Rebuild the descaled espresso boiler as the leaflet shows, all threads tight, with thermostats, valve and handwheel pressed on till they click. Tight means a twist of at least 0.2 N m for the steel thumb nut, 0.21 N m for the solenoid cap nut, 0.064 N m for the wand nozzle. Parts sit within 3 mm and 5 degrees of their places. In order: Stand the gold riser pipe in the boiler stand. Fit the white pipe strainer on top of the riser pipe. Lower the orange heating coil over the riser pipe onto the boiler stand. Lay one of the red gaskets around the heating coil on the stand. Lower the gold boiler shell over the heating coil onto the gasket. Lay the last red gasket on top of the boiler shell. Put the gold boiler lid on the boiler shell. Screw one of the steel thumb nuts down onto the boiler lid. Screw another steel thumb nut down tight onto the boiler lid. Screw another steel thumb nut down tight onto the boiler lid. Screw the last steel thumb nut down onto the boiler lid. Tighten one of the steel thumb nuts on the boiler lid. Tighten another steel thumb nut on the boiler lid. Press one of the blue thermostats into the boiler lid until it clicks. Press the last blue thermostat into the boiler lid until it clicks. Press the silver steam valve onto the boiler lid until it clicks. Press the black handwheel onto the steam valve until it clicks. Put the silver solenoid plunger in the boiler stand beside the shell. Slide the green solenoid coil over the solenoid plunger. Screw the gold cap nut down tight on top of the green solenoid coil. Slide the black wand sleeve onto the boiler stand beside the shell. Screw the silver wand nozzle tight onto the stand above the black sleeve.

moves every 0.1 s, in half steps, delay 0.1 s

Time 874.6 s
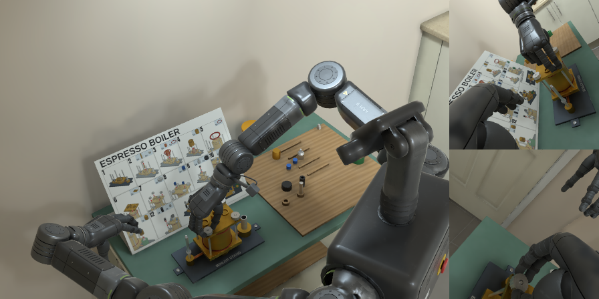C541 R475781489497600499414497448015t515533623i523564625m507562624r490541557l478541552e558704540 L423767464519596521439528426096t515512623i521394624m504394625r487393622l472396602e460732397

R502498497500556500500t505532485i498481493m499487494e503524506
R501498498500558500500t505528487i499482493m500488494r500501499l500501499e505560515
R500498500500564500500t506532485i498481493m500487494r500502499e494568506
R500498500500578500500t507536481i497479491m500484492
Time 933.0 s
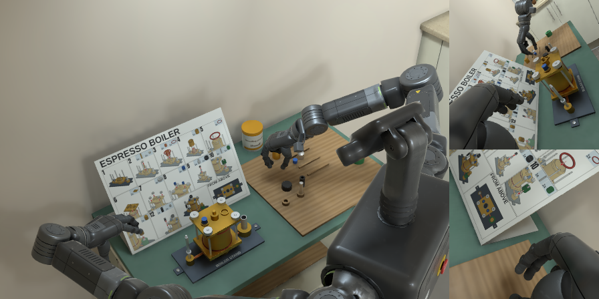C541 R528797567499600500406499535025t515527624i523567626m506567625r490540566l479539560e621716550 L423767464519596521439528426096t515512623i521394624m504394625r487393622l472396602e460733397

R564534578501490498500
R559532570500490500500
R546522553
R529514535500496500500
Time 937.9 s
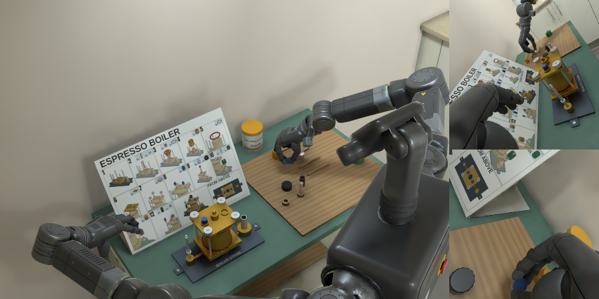C541 R535800573501600500409501541009t515534625i524557626m506560625r490541560l479540555e626718548 L423767464519596521439528426096t515512623i521394624m504394625r487393622l472396602e460733397

R436460411501532503500t501507498i499497499e441488515
R436458411501532503500r499500499e429488515
R438462412500532500500l500500499e414496513
R436460411498532499500e402492511
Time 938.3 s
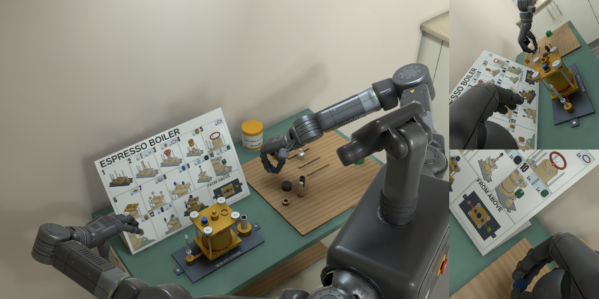C541 R522793556500600500420500560009t515535624i524557626m506560625r490541560l478540555e615716551 L423767464519596521439528426096t515512623i521394624m504394625r487393622l472396602e460733397

R437462409498532499500e391492505
R438462412500532500500e378486495
R439462410500532500500e373486485
R440462411500532500500e372486473
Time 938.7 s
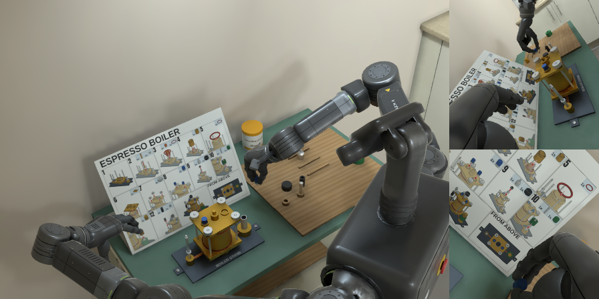C541 R508785537500600500436500577009t515535624i524557626m506560625r490541560l478540554e593714552 L423767464519596521439528426096t515512623i521394624m504394625r487393622l472396602e460733397

R439460410500532500500e373486465
R438464412498532499500e374488454
R438464412498532499500e377490441
R443466419500528500500e394490440
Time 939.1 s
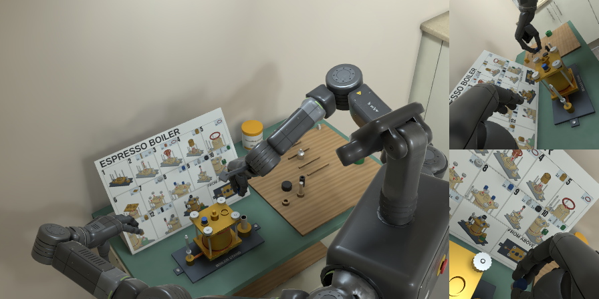C541 R495778519500600499455501589009t515535624i524557626m506560625r490541560l478540554e567711545 L423768464519596521439528426096t515512623i521394624m504394625r487393622l472396602e460733397

R454480430500524500500
R474496457500516500500
R489508482
R501518498t501506499
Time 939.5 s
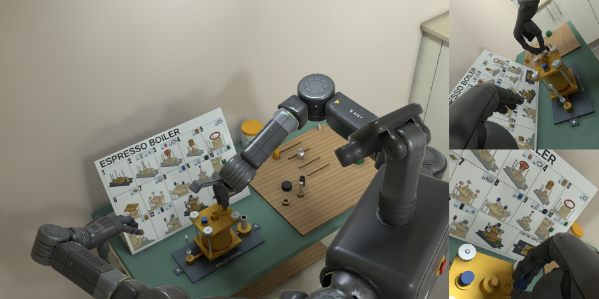C541 R485774505500600499471501596009t515535624i524557626m506560625r490541560l478540554e549711535 L422767464519596521439528426096t515512623i521394624m504394625r487393622l472396602e460733397

R503516502t501505499
R502510501
Rm500498500r500500501l501500501
hold
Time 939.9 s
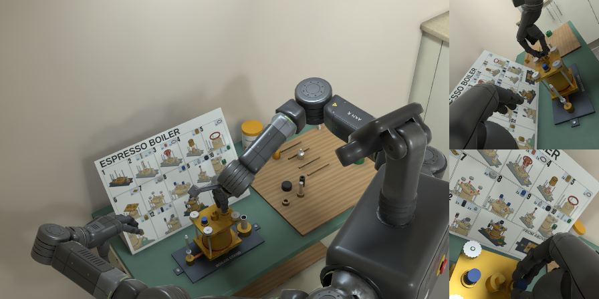C541 R485777505500600499471501596009t515534625i524557626m506560625r490541560l478540554e548713534 L423767464519596521439528426096t515512623i521394624m504394625r487393622l472396602e460733397

hold
hold
hold
R503498502
R505498503
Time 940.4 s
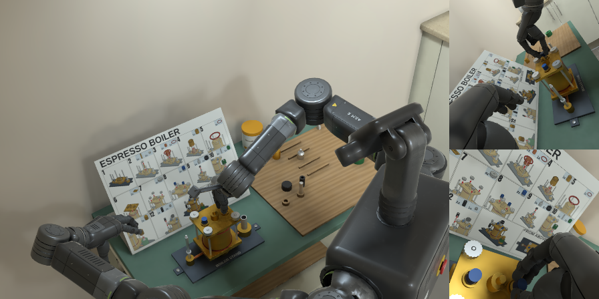C541 R485777505500600499471501596009t515534625i524557626m507560626r490541560l479540555e548713534 L422767464519596521439528426096t515512623i521394624m504394625r487393622l472396602e460733397

hold
hold
hold
R503502502
R505504503501500498500
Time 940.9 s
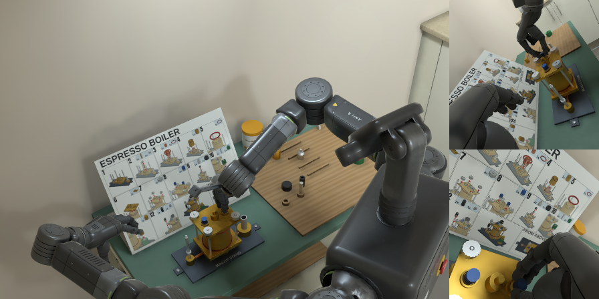C541 R485777505500600499471501596009t515534625i524557626m507560626r490541560l479540555e549713535 L422767464519596521439528426096t515512623i521394624m504394625r487393622l472396602e460733397

R503506502
R503506499
R503506499
R503506499
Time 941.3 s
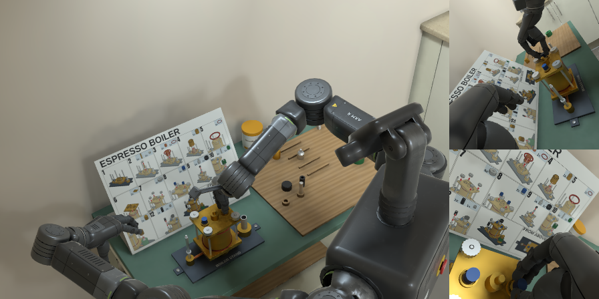C541 R485779506501600500471501596009t515534625i524557626m507560626r490541560l479540555e549713534 L422767464519596521439528426096t515512623i521394624m504394625r487393622l472396602e460733397

hold
hold
hold
Rt500503499i500499499m500499499
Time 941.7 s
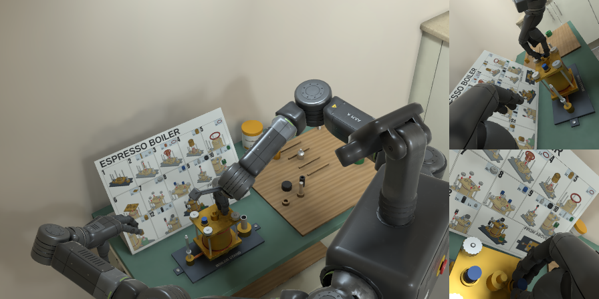C541 R485780506501600500471500596009t515534625i524557626m506560626r490541560l479540555e548714534 L422767464519596521439528426096t515512623i521394624m504394625r487393622l472396602e460733397

Rt499500500i500499500m500499500
Rt500499500i500501500m500501500
Rt500498500i500502500m500502500
Rt500498500i500503500m500503500
Rt500497500i500503500m500503500
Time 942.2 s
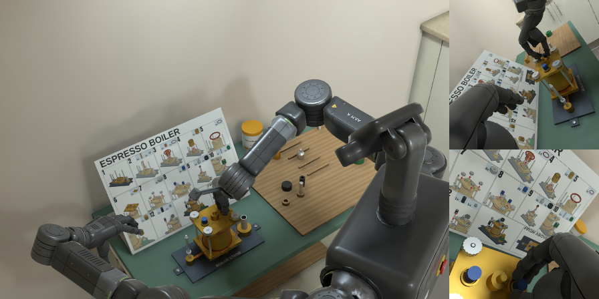C541 R485780506501600500471501596012t515533625i524558626m506561626r490541560l479540555e548714534 L422767464519596521439528426096t515512623i521394624m504394625r487393622l472396602e460733397

Rt500498500i500505500r500500501l500500501
Ri500503500m500500499r500500502l500499502
Rt500501500l500499503
Rm500499500r500500502
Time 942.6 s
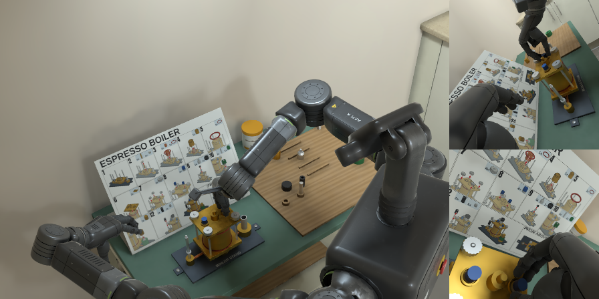C541 R485780506501600500471501596018t515530625i524563626m507563626r490541561l478540556e548714534 L422767464519596521439528426096t515512623i521394624m504394625r487393622l472396602e460733397

R502494501502500501500r500500502
R503484499r500500502l501500502
R504478498505500503500r500500502
R504476498509500505500
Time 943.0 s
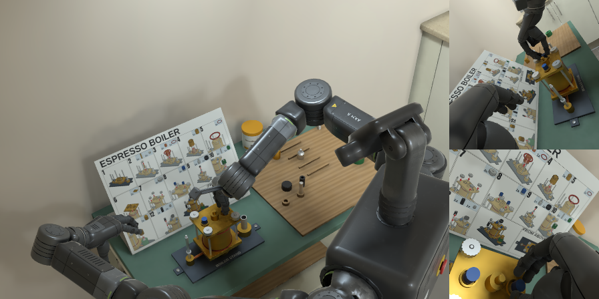C541 R485778506501600501471499596017t515531625i524563626m506562626r490541564l479539559e548714534 L422767464519596521439528426096t515512623i521394624m504394625r487393622l472396602e460733397

R504482498509500505500r500499501
R503490499505500503500r500499501
hold
hold
